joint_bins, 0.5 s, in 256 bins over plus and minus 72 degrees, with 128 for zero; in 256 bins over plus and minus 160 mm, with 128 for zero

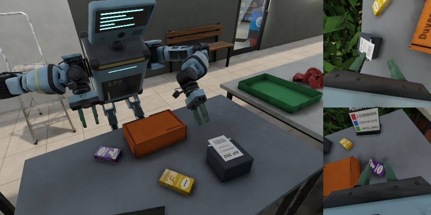R joints 139 59 -93 131 -123 80 79, 551 -249 159, 74 -3 -68, -6 -100 -2, 36. L joints 134 35 -100 91 -124 56 -28, 724 167 117, 74 -9 -66, -66 8 -75, 62. Torso joints 294. Base. Camera 1186 -231 572, -76 35 -54, 45 89 -6

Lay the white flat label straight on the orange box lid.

129 128 128 128 129 128 128 84 124 126 126 117 119 115 127 145 126 128 128 128
